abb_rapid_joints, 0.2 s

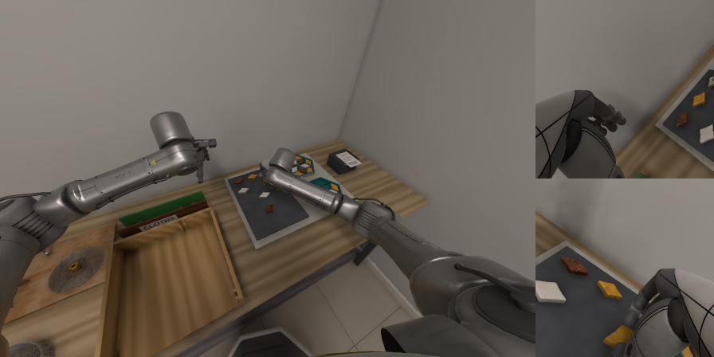R joints 43 29 -47 90 25 -67 43, 736 -113 62, 4 1 -100, 97 24 5, 12, tips 16 31 122, 18 70 124, 7 47 73, -11 44 66. L joints 60 45 -54 117 41 -93 73, 661 127 239, 0 0 -100, -100 0 0, 104, tips 9 10 133, 25 -112 135, 6 -113 135, -11 -113 131. Torso joints 774. Camera 138 -13 657, 71 -13 -69, -17 -98 0
T_ROB_R: MoveAbsJ [42.9,29.0,-47.4,90.4,24.6,-66.9,43.2], vmax, fine, tool0;
T_ROB_R: g_MoveTo 11.6;
T_ROB_R: Set_thumb [16.4,30.6,122.4];
T_ROB_R: Set_index [17.8,69.8,123.9];
T_ROB_R: Set_middle [7.0,47.1,73.3];
T_ROB_R: Set_ring [-10.6,43.9,65.6];
T_ROB_L: MoveAbsJ [59.6,45.2,-54.1,117.5,41.1,-92.6,73.2], vmax, fine, tool0;
T_ROB_L: g_MoveTo 103.7;
T_ROB_L: Set_thumb [8.8,9.9,133.1];
T_ROB_L: Set_index [24.9,-112.5,134.8];
T_ROB_L: Set_middle [6.5,-112.6,135.3];
T_ROB_L: Set_ring [-11.4,-113.3,131.3];
Set_torso [774.4];

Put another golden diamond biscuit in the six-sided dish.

T_ROB_R: MoveAbsJ [39.2,34.3,-44.9,95.4,25.5,-65.3,41.5], vmax, fine, tool0;
T_ROB_R: g_MoveTo 0.0;
T_ROB_R: Set_thumb [16.3,34.2,121.7];
T_ROB_R: Set_index [18.0,66.0,122.7];
T_ROB_R: Set_middle [7.0,47.0,73.0];
T_ROB_R: Set_ring [-10.6,44.6,65.0];
